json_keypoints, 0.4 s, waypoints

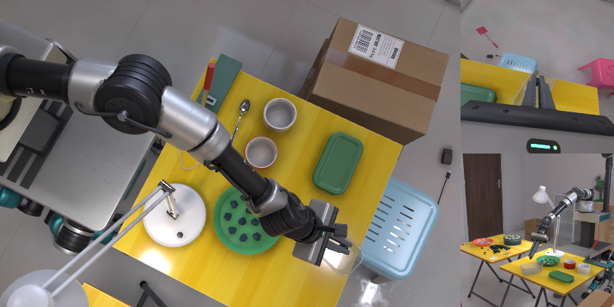R 843 71 134, 66 6 -75, 8 -100 0, 7. Camera 589 -22 1126, -8 17 -98, 90 44 0
{"arm": {"points": [763.6, 64.2, 223.6, 842.2, 84.6, 134.2, 844.4, 58.1, 134.1]}}

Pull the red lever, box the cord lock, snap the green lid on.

{"arm": {"points": [763.5, 64.1, 178.7, 842.2, 81.3, 89.3, 843.9, 61.4, 89.1]}}
